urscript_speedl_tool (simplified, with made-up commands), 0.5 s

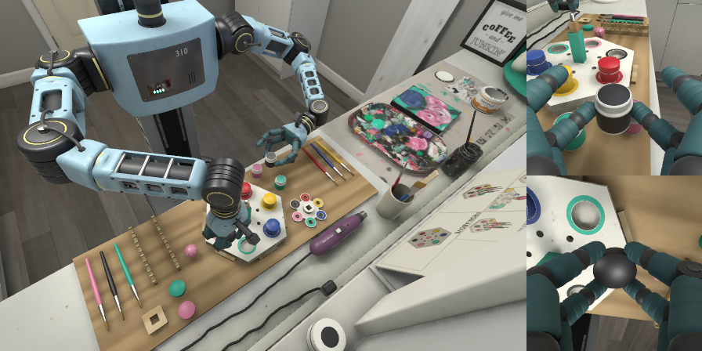R -39 598 255, 0 100 1, -70 1 -71, 14, tips 19 -14 130, 19 16 130, -19 15 130, -19 -14 130. L 72 615 520, -69 21 -69, -71 1 71, 78, tips 19 47 131, 19 -47 131, -19 -24 130, -19 23 130. Base. Camera 720, 6 81 58, 100 -7 0

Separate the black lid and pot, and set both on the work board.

right: speedl(in_tool([0.087, 0.163, 0.137, 0.00, 0.00, 0.31]), a=5)
right: rq_move(254)
right: set_thumb([0.000, 0.000, 0.000])
right: set_index([0.000, 0.000, 0.000])
right: set_middle([0.000, 0.000, 0.000])
right: set_ring([0.000, 0.000, 0.000])
left: speedl(in_tool([-0.098, 0.018, 0.002, -0.03, 0.00, 0.00]), a=5)
left: rq_move(77)
left: set_thumb([0.000, 0.000, 0.000])
left: set_index([0.000, 0.000, 0.000])
left: set_middle([0.000, 0.000, 0.000])
left: set_ring([0.000, 0.000, 0.000])
set_base([0.000, 0.000, 0.000])
